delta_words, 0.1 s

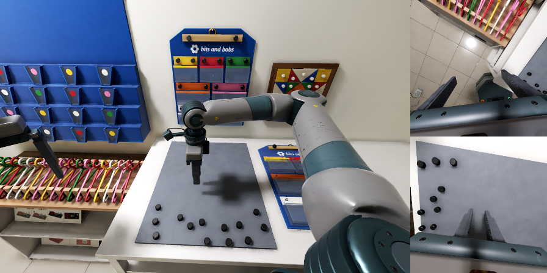R -30 468 437, 1 100 0, 4 0 100, 32. L -445 322 273, 0 100 0, 82 0 57, 128. Base. Head -35 33. Camera 1339, 0 55 84, 100 0 0

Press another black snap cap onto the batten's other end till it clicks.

R left 71 down 1 near 48 tipaway 0 L up 1 tipaway 0 B500500500 E501500
